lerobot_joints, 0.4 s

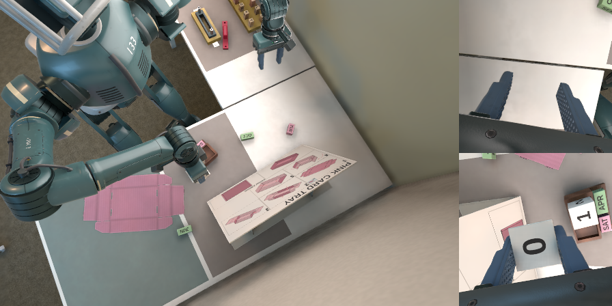R joints 125 18 -120 106 -72 67 1, 438 -60 192, 18 -6 -98, -95 24 -19, 45. L joints 93 94 -86 122 94 -83 0, 362 390 175, 21 -12 -97, -47 -88 1, 55. Torso joints 346. Base. Camera 612 -125 1038, -16 20 -97, 75 66 1
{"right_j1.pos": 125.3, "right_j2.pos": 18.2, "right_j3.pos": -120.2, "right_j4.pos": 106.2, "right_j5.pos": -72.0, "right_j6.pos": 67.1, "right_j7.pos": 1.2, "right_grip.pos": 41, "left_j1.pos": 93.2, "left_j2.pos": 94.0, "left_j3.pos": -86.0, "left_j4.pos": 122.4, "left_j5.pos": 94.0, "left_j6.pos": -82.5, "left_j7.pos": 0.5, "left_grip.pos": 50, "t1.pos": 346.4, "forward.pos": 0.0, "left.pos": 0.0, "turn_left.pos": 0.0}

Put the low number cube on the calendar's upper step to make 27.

{"right_j1.pos": 117.3, "right_j2.pos": -2.9, "right_j3.pos": -119.9, "right_j4.pos": 92.3, "right_j5.pos": -65.4, "right_j6.pos": 76.3, "right_j7.pos": 0.4, "right_grip.pos": 35, "left_j1.pos": 93.2, "left_j2.pos": 94.1, "left_j3.pos": -86.0, "left_j4.pos": 122.4, "left_j5.pos": 93.9, "left_j6.pos": -82.4, "left_j7.pos": 0.4, "left_grip.pos": 50, "t1.pos": 347.1, "forward.pos": -0.1, "left.pos": -0.1, "turn_left.pos": 0.0}
